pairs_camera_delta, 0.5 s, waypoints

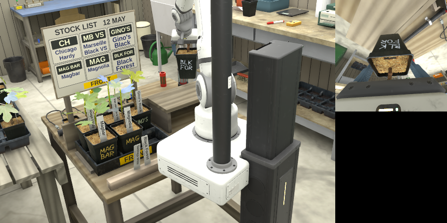R 89 -272 1702, 13 59 80, -99 0 16, 99. Base. Camera 822, -7 -89 -45

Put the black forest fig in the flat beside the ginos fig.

position x=+0 y=-1 z=-3 rotation rx=+0.6 ry=-0.1 rz=+0.2 grip=-5 | base forward=-56 left=-7 turn_left=+5.5
